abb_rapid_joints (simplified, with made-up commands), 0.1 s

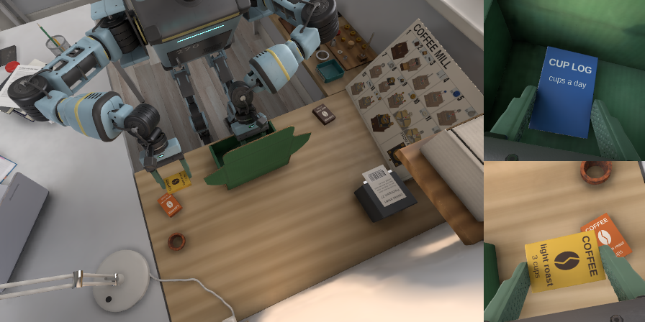R joints 141 54 -102 112 72 -71 63, 600 -261 109, 51 0 -86, -1 -100 0, 73. L joints 139 14 -112 103 61 -70 98, 589 20 38, 58 -1 -82, 0 -100 1, 59. Torso joints 263. Base. Camera 934 -140 816, -39 11 -91, 41 91 -6
T_ROB_R: MoveAbsJ [140.9,53.6,-101.9,111.9,71.7,-71.4,62.7], v10, fine, tool0;
T_ROB_R: g_MoveTo 73.5;
T_ROB_L: MoveAbsJ [138.7,14.3,-111.7,102.8,60.9,-69.7,98.4], v10, fine, tool0;
T_ROB_L: g_MoveTo 59.2;
Set_torso [262.6];
Set_base [0.0,0.0,0.0];

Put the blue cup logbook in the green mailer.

T_ROB_R: MoveAbsJ [140.7,53.5,-102.0,111.9,71.5,-71.3,62.8], v10, fine, tool0;
T_ROB_R: g_MoveTo 69.8;
T_ROB_L: MoveAbsJ [137.0,13.9,-112.9,102.2,58.9,-68.8,99.5], v150, fine, tool0;
T_ROB_L: g_MoveTo 55.3;
Set_torso [263.8];
Set_base [-0.1,0.0,0.0];
